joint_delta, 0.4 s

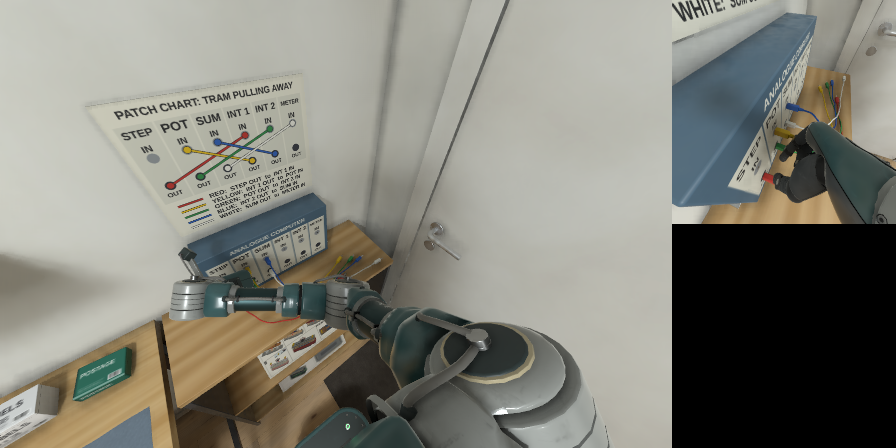R joints 40 6 -62 86 1 -107 151, 558 41 124, 49 21 -85, 8 -98 -20, 8, tips 13 31 124, 15 65 126, 7 44 67, -10 41 60, -22 40 54. Torso joints 860. Base. Camera 105 -27 735, 59 -38 -71, -54 -84 0

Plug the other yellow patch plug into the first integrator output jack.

R586584410618599436405501t501499500i500499500m499500505r500499505l500499504
